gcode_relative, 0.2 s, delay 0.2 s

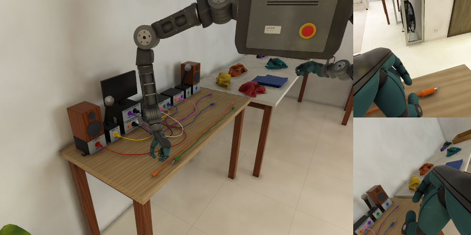R 345 -98 369, 8 89 -44, 99 -2 15, 9, tips 18 30 106, 18 64 108, 7 43 75, -10 40 66. L -206 448 52, -46 13 -88, 25 97 1, 8, tips 17 -30 106, 18 -63 107, 7 -43 74, -10 -40 66. Base. Camera -986 45 726, 83 32 -46, 36 -93 -1

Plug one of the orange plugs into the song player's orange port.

T1 G91 G1 X0.0 Y0.0 Z0.0 A0.0 B0.0 C0.0 S9.0
T2 G91 G1 X-0.3 Y-0.6 Z-10.8 A0.0 B0.1 C0.2 S8.0
